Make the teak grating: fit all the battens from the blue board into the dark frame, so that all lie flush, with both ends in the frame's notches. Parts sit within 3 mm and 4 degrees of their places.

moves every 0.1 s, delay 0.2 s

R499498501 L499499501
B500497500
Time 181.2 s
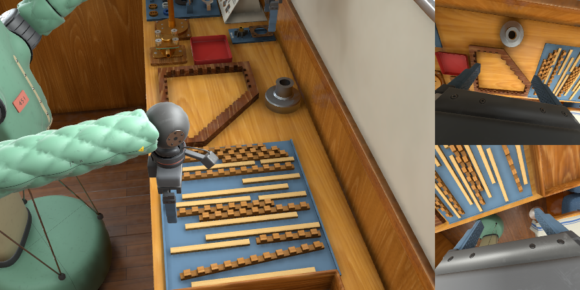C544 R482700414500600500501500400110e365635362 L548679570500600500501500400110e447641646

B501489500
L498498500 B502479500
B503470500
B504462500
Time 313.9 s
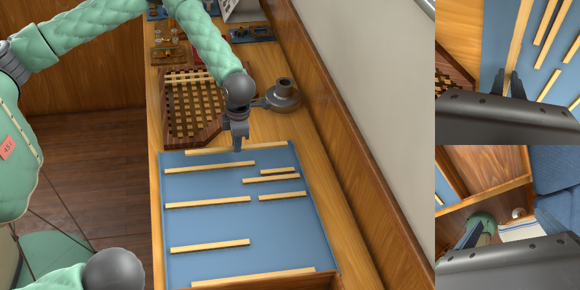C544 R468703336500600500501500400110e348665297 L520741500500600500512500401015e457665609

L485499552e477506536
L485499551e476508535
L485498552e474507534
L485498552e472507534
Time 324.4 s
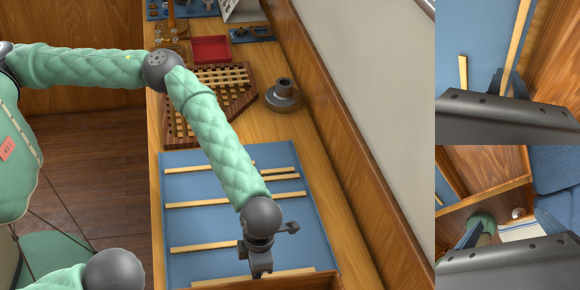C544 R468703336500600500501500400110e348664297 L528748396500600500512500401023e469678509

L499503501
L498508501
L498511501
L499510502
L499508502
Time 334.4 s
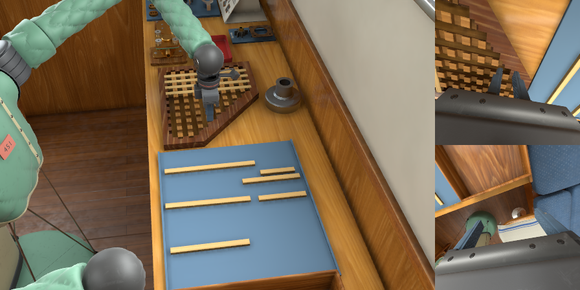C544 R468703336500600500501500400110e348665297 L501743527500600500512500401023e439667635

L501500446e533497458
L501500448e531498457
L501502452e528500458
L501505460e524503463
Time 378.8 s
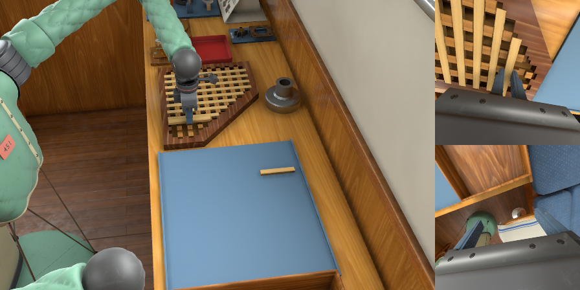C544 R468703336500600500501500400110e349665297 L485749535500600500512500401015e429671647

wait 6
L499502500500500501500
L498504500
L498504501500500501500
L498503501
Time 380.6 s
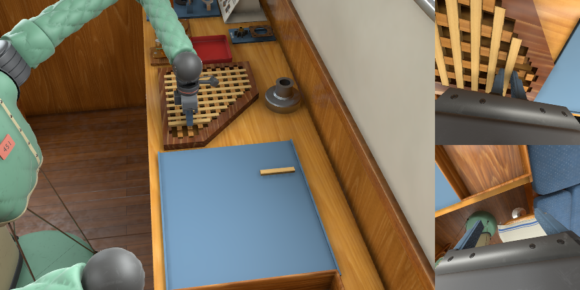C544 R468703336500600500501500400110e349665297 L485751535500600500512500401015e430673646

hold
hold
hold
L500500500500500499510
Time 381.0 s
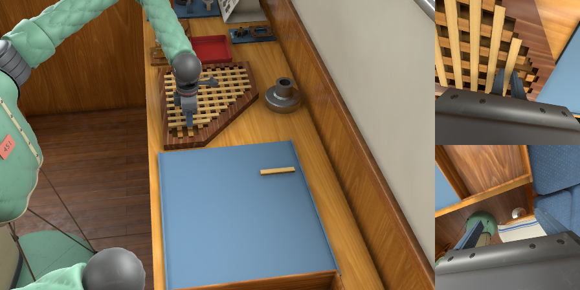C544 R468703336500600500501500400110e349665297 L485752535500600500512500401015e430673646

L500500500500500499508
L499500500499500500500
hold
L499498501
L500493501
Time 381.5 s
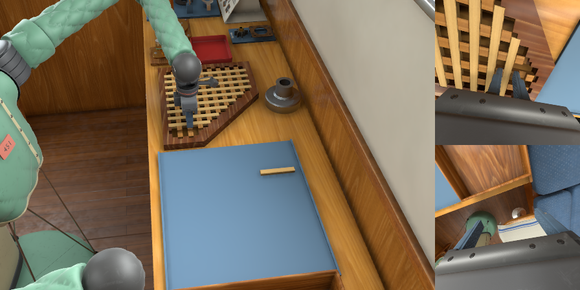C544 R468703336500600500501500400110e349665297 L485752535500600500512500401023e430673646

L503486498
L512482492e512490486
L521483485
L530488478
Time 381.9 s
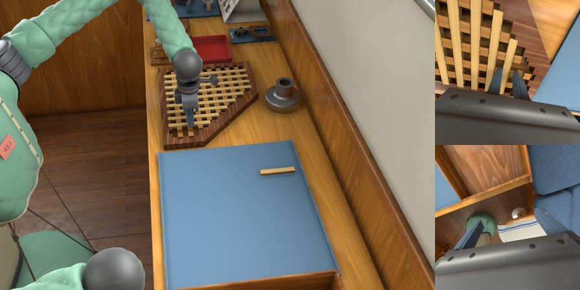C544 R468703336500600500501500400110e348665297 L488747533500600500512500401023e432670644

L537493474
L541495472e534497463
L541496472e534497459
L541498471e533501459
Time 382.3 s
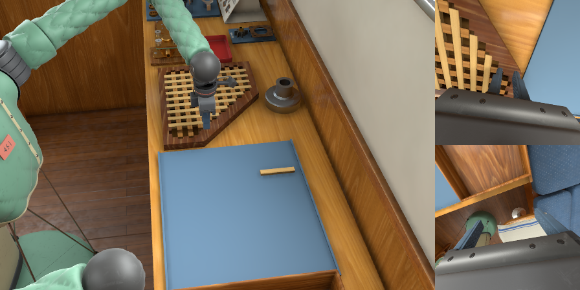C544 R468703336500600500501500400110e349665297 L505743519499600500512500401023e443668631

L542499470e533504457
L542499470
L542498471
L542499471
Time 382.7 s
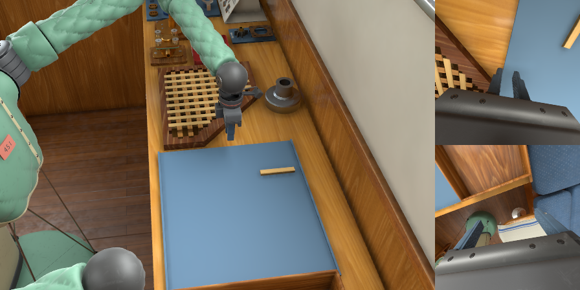C544 R468703336500600500501500400110e348665297 L521743507499600500512500401023e455668614

L541499471e526508453
L540500472e524506451
L539501473
L534504477
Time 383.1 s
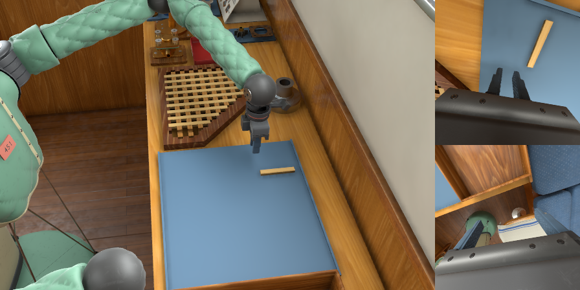C544 R468703336500600500501500400110e348665297 L539744493499600500512500401023e465670595

L527506482
L517509489
L507509496
L502505499
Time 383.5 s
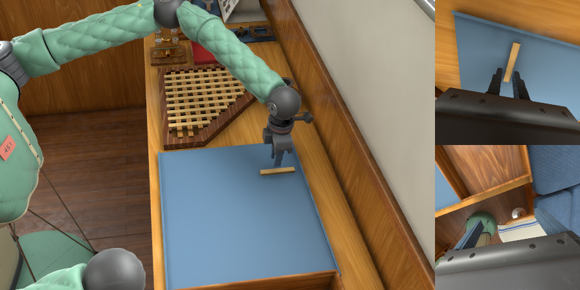C544 R468703336500600500501500400110e348665297 L551747484499600500512500401023e470675581

L500501501
hold
hold
hold
hold
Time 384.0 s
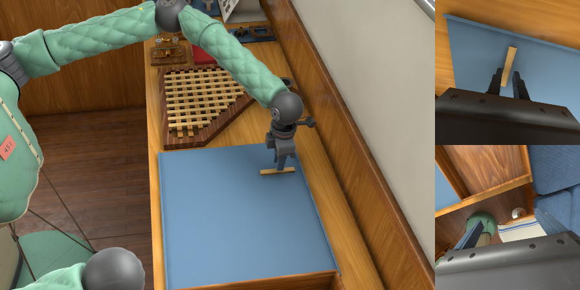C544 R468703336500600500501500400110e348665297 L552749484500600500512500401023e471676580

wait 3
L498498502
hold
L499498501
hold
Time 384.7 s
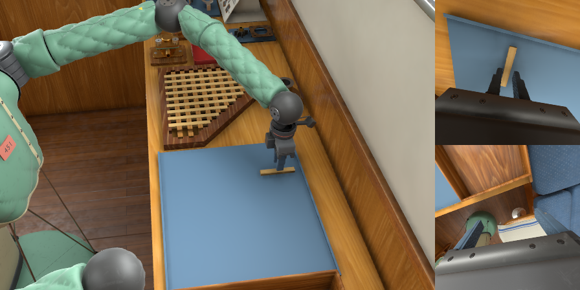C544 R468703336500600500501500400110e348665297 L552748484500600500512500401023e471676581

hold
L499503501
L498508500
L498510500e504507491
L499510501
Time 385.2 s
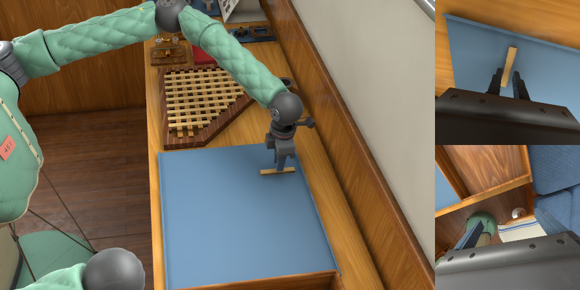C544 R468703336500600500501500400110e348665297 L552751484500600500512500401023e471677581

L499507501
L499504501
L499500501
L499499501500501500477
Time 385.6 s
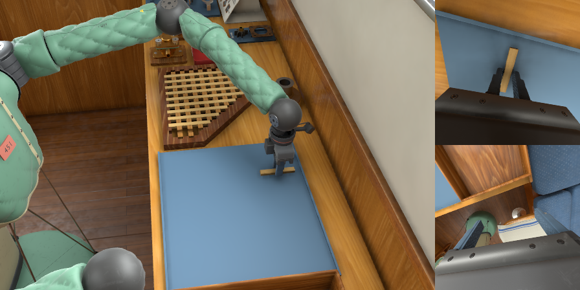C544 R468703336500600500501500400110e348665297 L552755484500600500512500401023e471678580

hold
hold
hold
L499497500
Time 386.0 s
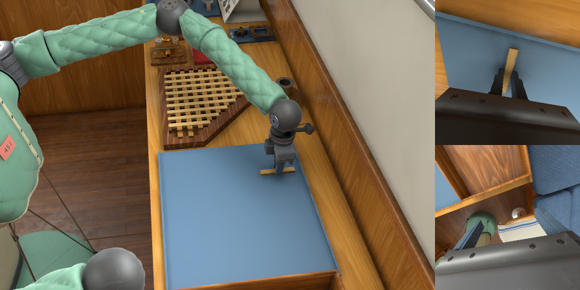C544 R468703336500600500501500400110e348665297 L552755484500600500511500401015e471678580

L499490501
L497482502
L491475505
L483472510e495487508
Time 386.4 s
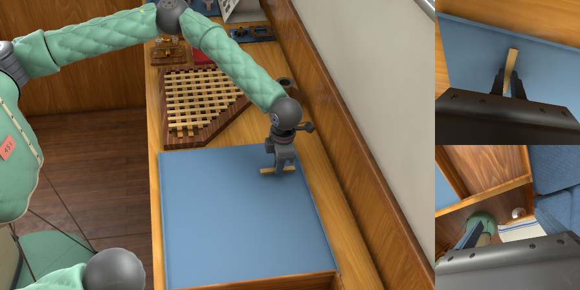C544 R468703336500600500501500400110e348665297 L552751484500600500511500401015e471677581

L470476517e490486521
L459482523e486489531
L454491526500499500500e484494535
L453495526e483495534
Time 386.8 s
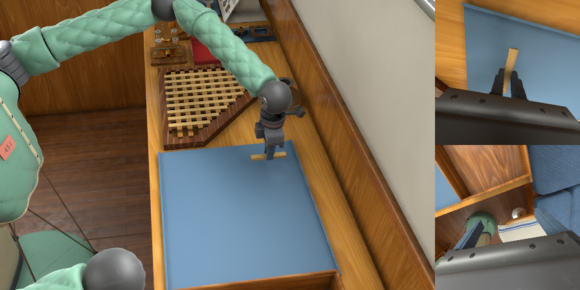C544 R468703336500600500501500400110e348665297 L540741491500600500511500401015e465669593

L453498526e482497534
L452498527e480498535
L451499528e479499534
L452499527e479500532
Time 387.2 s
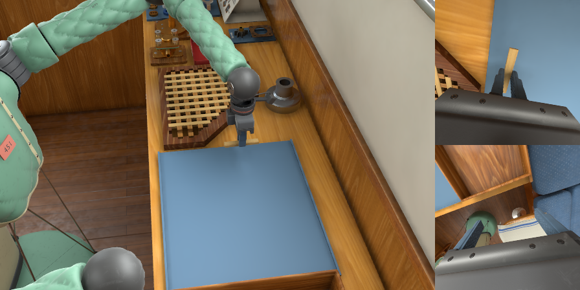C544 R468703336500600500501500400110e348665297 L520740503501600500512500401015e456666612

L451500527e478502531
L452501526e477503531
L452502526e476503530
L454504526e477505528
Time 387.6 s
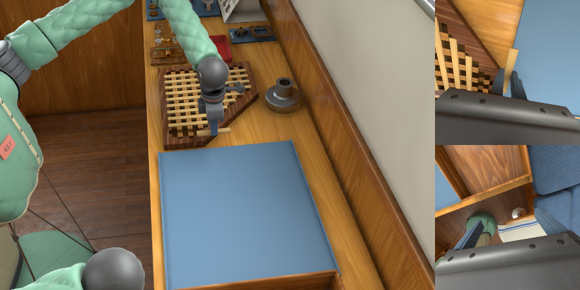C544 R468703336500600500501500400110e348665297 L500741515501600500512500401015e444665628

L461509522e481508523
L470513517e487509516
L483514510
L493513504
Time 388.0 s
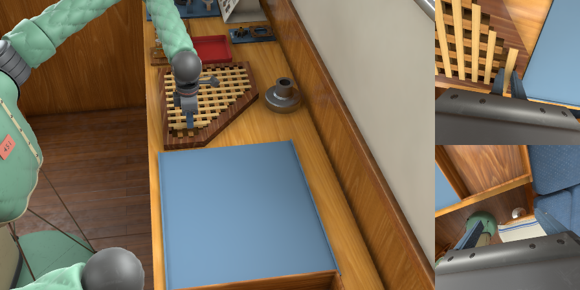C544 R468703336500600500501500400110e348665297 L483744525501600500512500401015e435667640

L497509501
L499502501
hold
hold
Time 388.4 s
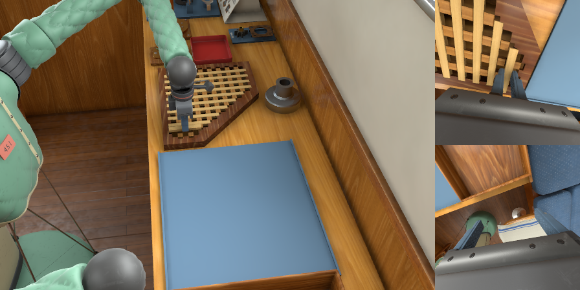C544 R468703336500600500501500400110e349665297 L482748526500600500512500401015e435669641

hold
hold
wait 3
L498502501500500501500
L497504501499500502500
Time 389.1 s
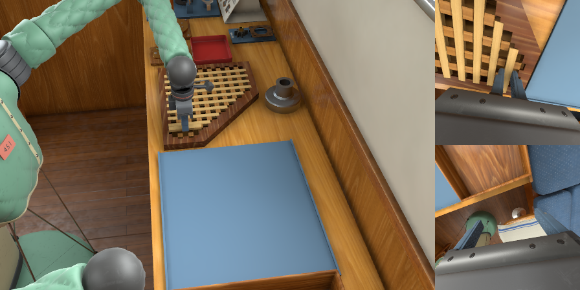C544 R468703336500600500501500400110e348665297 L482748526500600500512500401015e435669641

L498504500499500502500
L499502501
L500501501
L501500501
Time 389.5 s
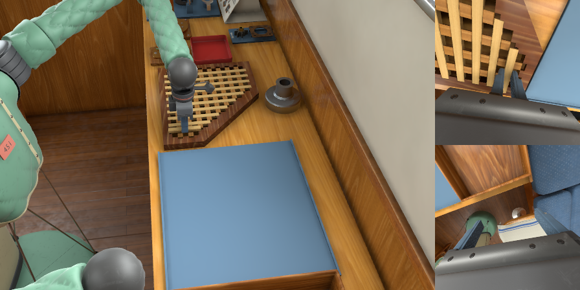C544 R468703336500600500501500400110e348665297 L481750526498600499512500401015e435671641

L501500501500500499500
L500501501501500498500
L499501501
L498501501500500499500
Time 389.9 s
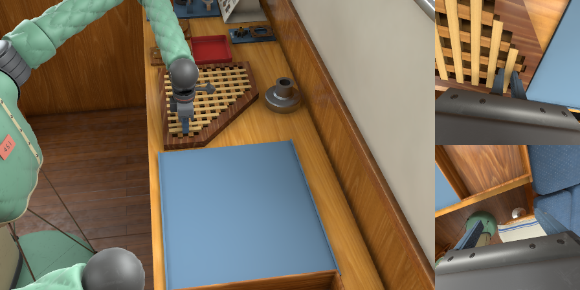C544 R468703336500600500501500400110e348665297 L482751526498600500512500401015e435671641

hold
hold
L499499500
hold
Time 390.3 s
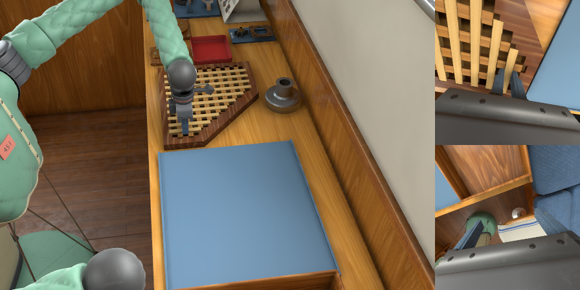C544 R468703336500600500501500400110e348665297 L482752526500600500512500401015e435671641

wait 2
L499499501
L499499501500500500510
L499499501500500500508
hold
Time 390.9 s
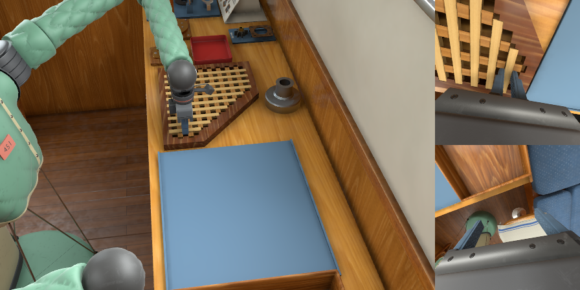C544 R468703336500600500501500400110e348665297 L482752526500600500512500401015e435671641

hold
L499498501
L499491501
L498482502500500500540
L496472504500500500540e495488501
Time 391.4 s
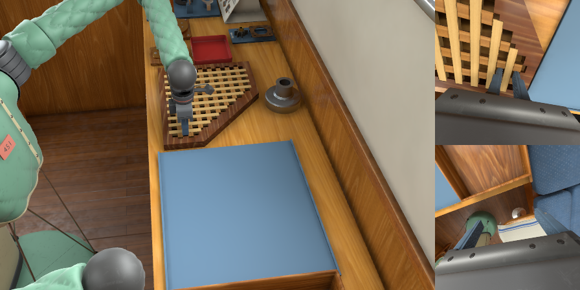C544 R468703336500600500501500400110e348665297 L482751526500600500512500401023e435671641

L493465506500500499540e490484504
L488458512500500500540e484485509
L482454518500500500540e477488515
L477457524500500500540e472491519
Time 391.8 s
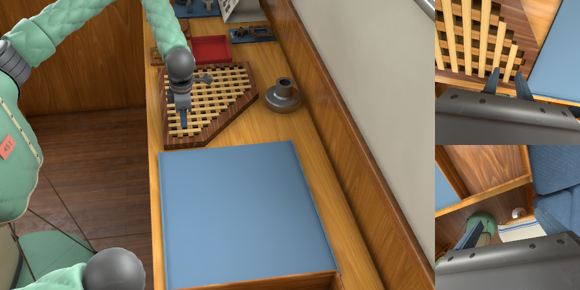C544 R468703336500600500501500400110e348665297 L479736529500600500512500401063e429664644

L472462529500500500527e467495522
L468468532e464500524
L466474534e462505525
L465478536e459509526
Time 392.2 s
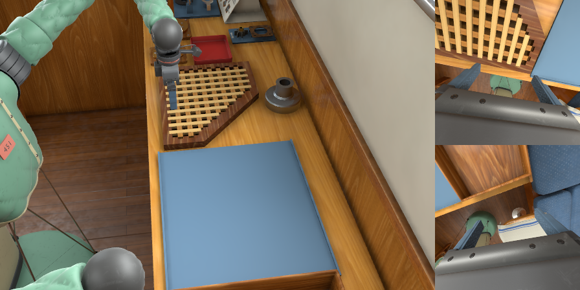C544 R468703336500600500501500400110e348665297 L469721539501600500512500401110e413662656

L465481536e459512524
L469486532e464514520
L474491526e471513516
L481494520
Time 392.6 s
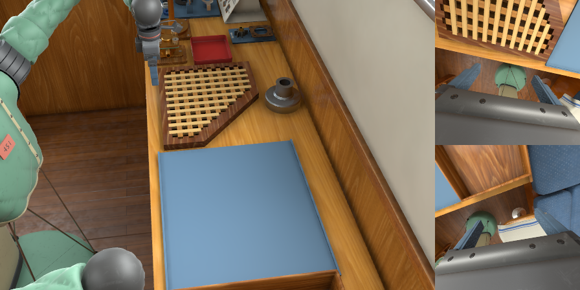C544 R468703336500600500501500400110e349665297 L455711555501600500512500401110e394667668

L487496514
L492498508
hold
hold
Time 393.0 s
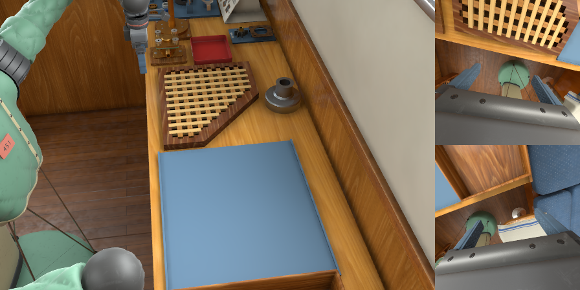C544 R468703336500600500501500400110e349665297 L448709563500600500512500401110e387671672

hold
hold
hold
hold
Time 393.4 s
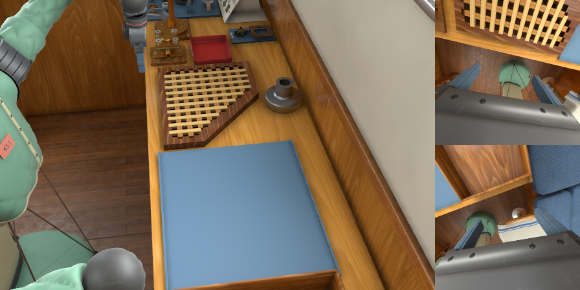C544 R468703336500600500501500400110e349665297 L448709563500600500512500401110e386671672

hold
hold
hold
hold
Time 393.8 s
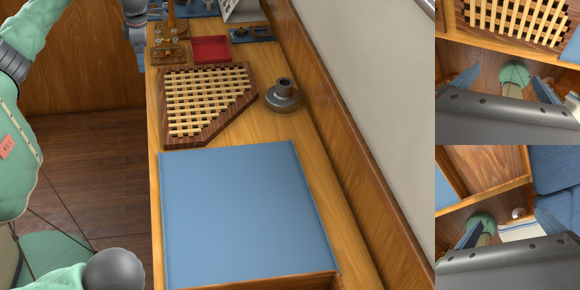C544 R468703336500600500501500400110e349665297 L448709563500600500512500401110e387671672

done
